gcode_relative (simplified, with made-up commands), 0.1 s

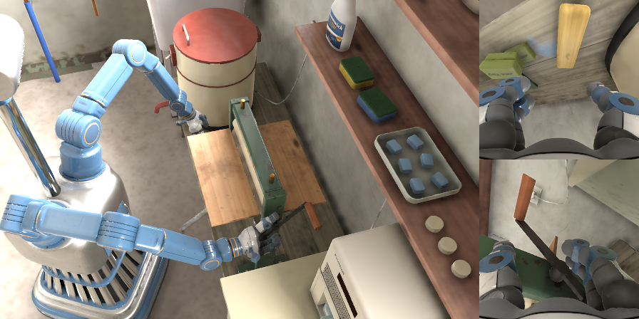R 753 18 851, 84 55 2, 24 -33 -91, 66, tips 0 -72 116, 10 13 113, -15 20 117. L 335 577 579, 46 10 -88, -21 98 0, 73, tips 0 49 116, 15 -47 118, -16 -47 117. Camera 784 -669 2163, -13 58 -80, 97 26 3

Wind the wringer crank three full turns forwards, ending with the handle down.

T1 G91 G1 X-11.7 Y-7.1 Z-19.0 A0.4 B-0.5 C0.1 S65.9
T2 G91 G1 X0.0 Y0.0 Z0.0 A0.0 B0.0 C0.0 S73.8
